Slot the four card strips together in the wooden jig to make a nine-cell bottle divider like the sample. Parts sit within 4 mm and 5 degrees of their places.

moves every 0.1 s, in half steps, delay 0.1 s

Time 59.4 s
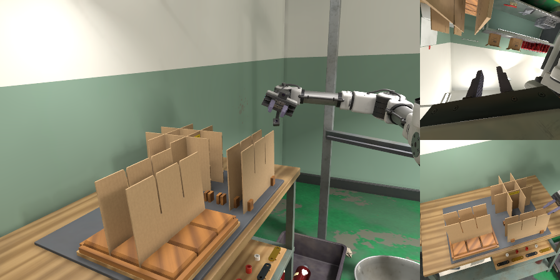C515 R548548493471509405590536476030e649550515

R487532525479520472500
R487534523479520472500
R486536521480520474500
R487534517483518477500
R491528514486512483500
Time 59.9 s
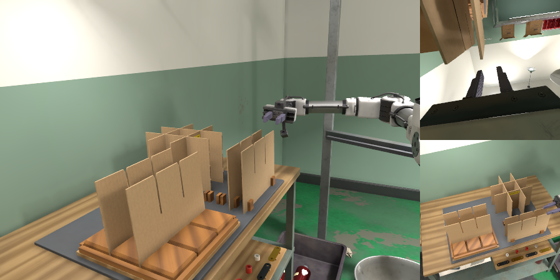C515 R545556498456501410589507456030e654552514

R492518508491508488500
R495510505
R498502500500502498500
R500500500e500494500
Re500494500
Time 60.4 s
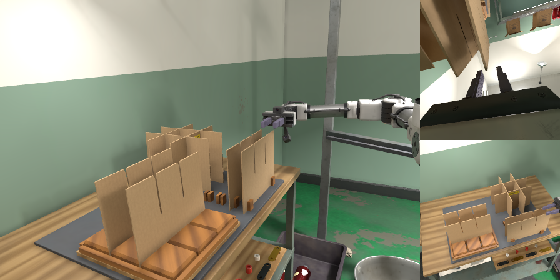C515 R543559500451500413587498451030e655553514

hold
R500504498
R498518492
R495536485500498500500
R491558479
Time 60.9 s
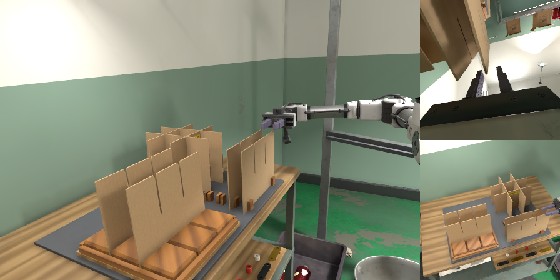C515 R543562499451500413587498451030e655553514

R489574478
R491580479
R492574481
R493558487
R494540493e492512502
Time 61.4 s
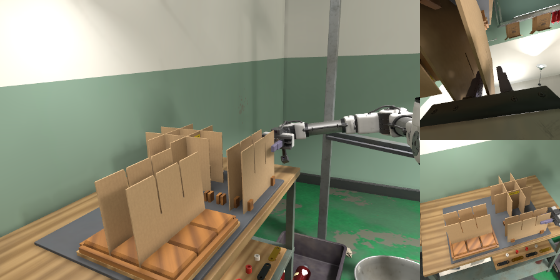C515 R541579494452500412588498452030e654563514

R497520497
R500506498
hold
hold
R500500500500500500470
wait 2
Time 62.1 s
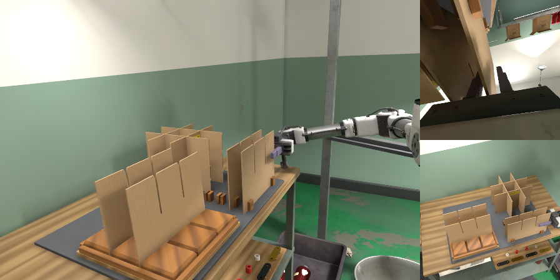C515 R540583493452500412588498452030e653565515

hold
hold
hold
hold
hold
R500478500
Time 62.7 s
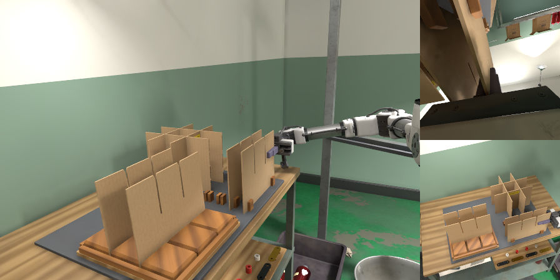C515 R540583493452500412588498452003e653565515

R500452500
R500418500
R500396500496500501500
R502382498489500498500
R505376493481502496500
